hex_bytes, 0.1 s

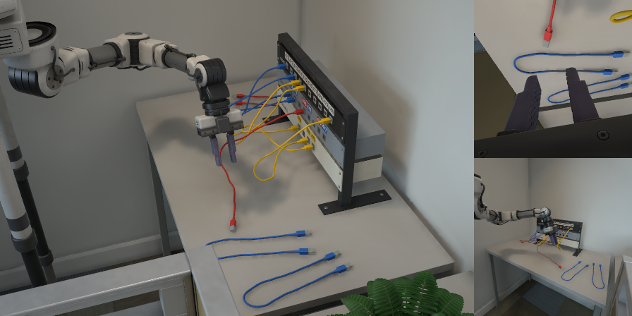R -66 936 1301, 13 92 -37, 94 0 33, 28. Base. Camera 1111, -2 58 81, 100 4 0

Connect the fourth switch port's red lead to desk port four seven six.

7F77F68B084C82A8C9BDD800800800
